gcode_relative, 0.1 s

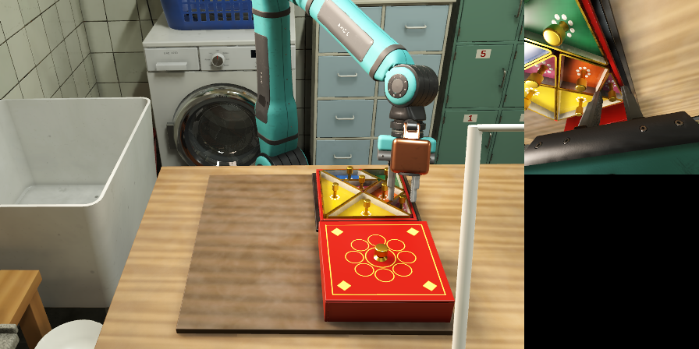R 509 325 57, 39 1 -92, 0 100 1, 33. Camera 1447 227 705, -82 -17 -54, -18 98 -3

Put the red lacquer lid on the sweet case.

G91 G1 X1.8 Y-0.4 Z10.2 A-0.1 B0.0 C0.3 S33.4
